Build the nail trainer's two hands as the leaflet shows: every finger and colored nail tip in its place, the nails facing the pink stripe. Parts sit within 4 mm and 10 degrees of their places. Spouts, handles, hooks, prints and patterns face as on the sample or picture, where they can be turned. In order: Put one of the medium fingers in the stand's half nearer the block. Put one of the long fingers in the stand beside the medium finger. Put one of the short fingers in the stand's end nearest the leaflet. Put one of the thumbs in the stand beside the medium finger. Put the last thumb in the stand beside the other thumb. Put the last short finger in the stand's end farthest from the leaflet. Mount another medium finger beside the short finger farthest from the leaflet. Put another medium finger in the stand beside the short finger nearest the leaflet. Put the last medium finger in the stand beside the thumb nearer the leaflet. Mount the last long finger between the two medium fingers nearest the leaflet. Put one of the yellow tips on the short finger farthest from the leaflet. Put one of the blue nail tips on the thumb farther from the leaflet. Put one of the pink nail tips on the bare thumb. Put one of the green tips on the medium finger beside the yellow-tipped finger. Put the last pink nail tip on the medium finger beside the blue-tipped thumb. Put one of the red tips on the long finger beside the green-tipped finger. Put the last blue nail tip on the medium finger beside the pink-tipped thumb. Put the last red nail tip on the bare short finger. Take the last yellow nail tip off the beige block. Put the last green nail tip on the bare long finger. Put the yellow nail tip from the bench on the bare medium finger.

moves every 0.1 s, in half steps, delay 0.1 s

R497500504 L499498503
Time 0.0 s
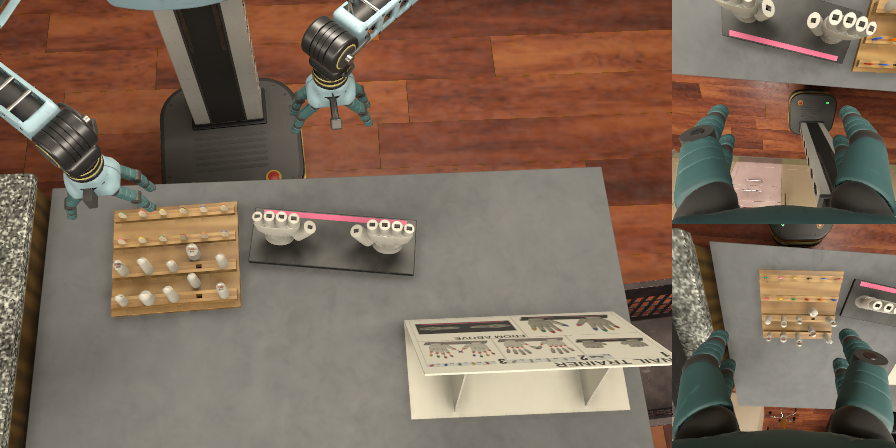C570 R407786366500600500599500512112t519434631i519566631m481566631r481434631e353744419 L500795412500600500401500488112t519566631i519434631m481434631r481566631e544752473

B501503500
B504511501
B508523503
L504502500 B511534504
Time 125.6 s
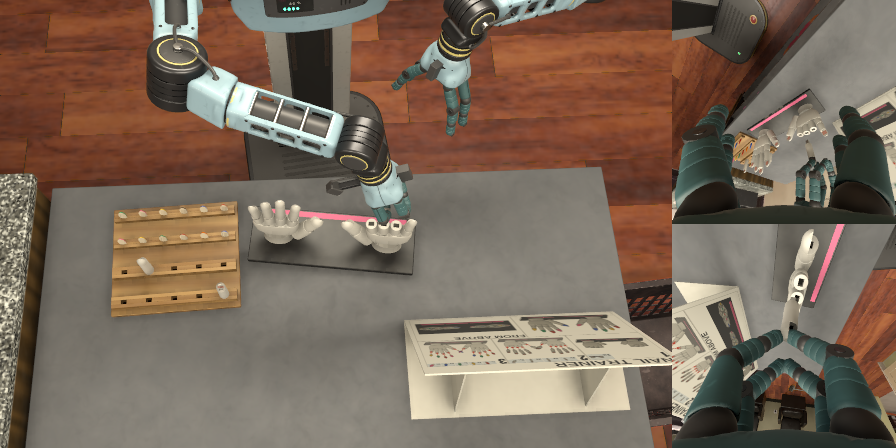C570 R533805371533594491495511599000t519492630i519509630m481505630r481496630e444746403 L545793418482597481571500430112t518566631i519434631m481434631r481566631e615764469

R515518503
R503510501499502498500
hold
hold
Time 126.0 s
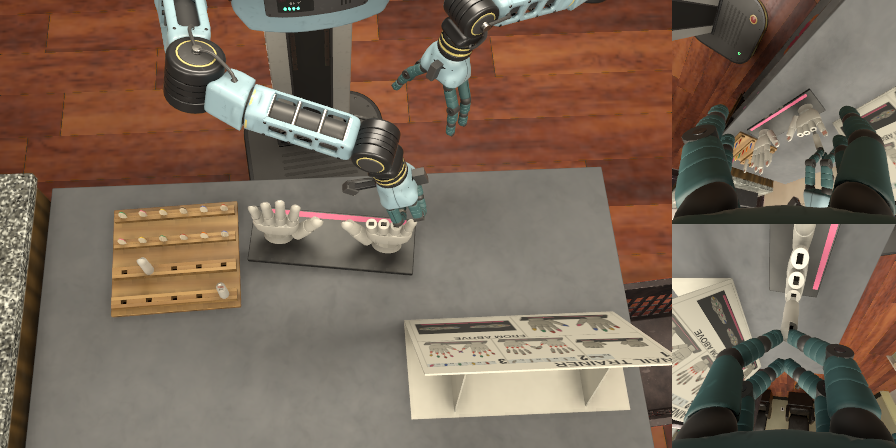C570 R537808371534594490498511599000t519492630i519509630m481505630r481496630e446748403 L545793418482597481571500430112t518566631i519434631m481434631r481566631e615764469

hold
hold
hold
hold
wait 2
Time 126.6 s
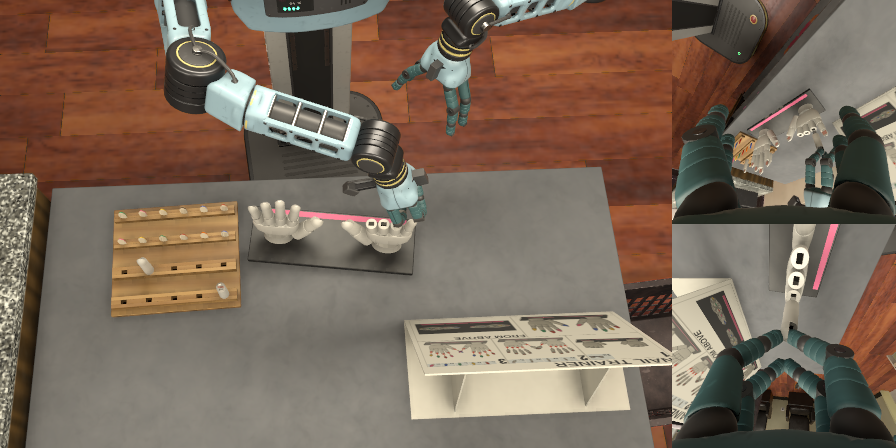C570 R537808371534594490498511599000t519492630i519509630m481505630r481496630e446748403 L545793418481596481571500430112t518566631i519434631m481434631r481566631e615764469

R494498501
hold
hold
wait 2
R497504504
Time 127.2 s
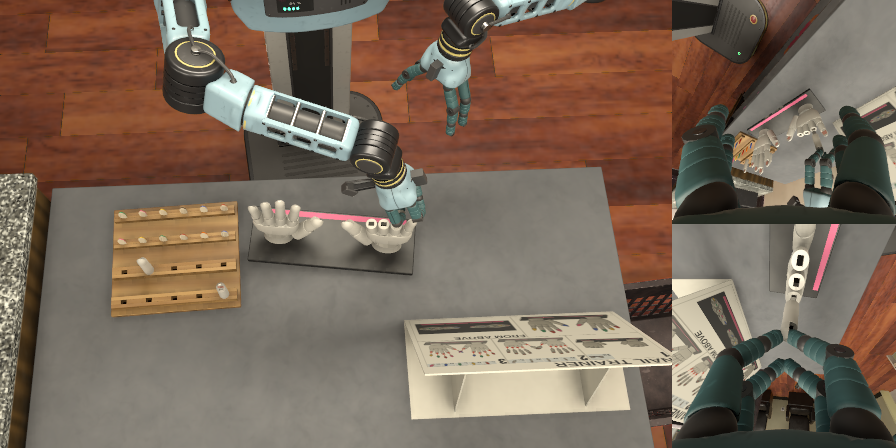C570 R536808371534594490498511599000t519492630i519509630m481505630r481496630e446748403 L545793418481596481571500430112t518566631i519434631m481434631r481566631e615764469

R498508505
R498512505
R497514504
R496514502
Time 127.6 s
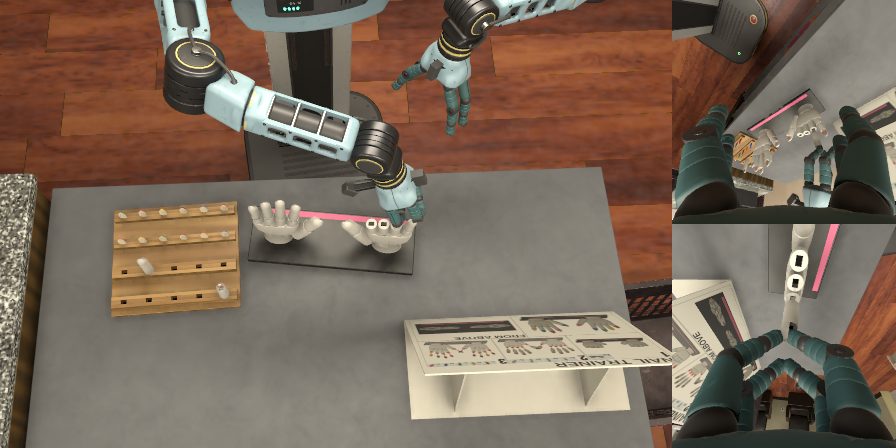C570 R536810371534594490498511599000t519492630i519509630m481505630r481496630e446748403 L545793418481596481571500430112t518566631i519434631m481434631r481566631e615764469

R496514502
R496510502
R496510502
hold
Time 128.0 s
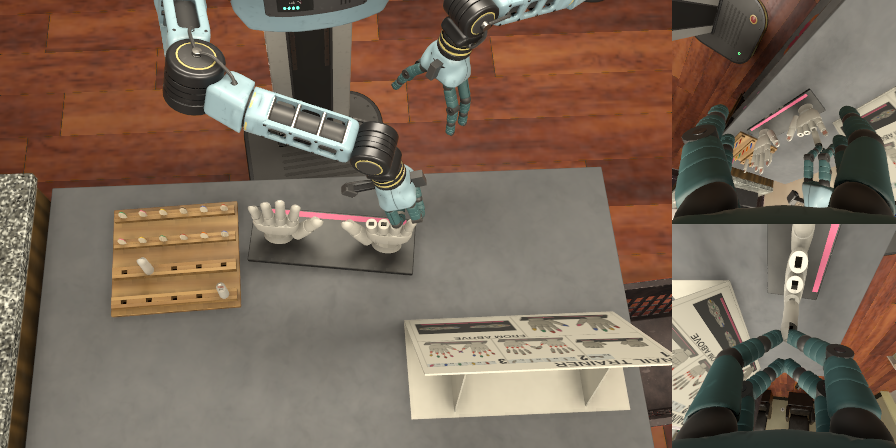C570 R536811371534594490498512599000t518492630i519508630m481505630r481496630e446749403 L545793418481596481571500430112t518566631i519434631m481434631r481566631e615764469

hold
R498514501500500500500
R498520501
R498526501
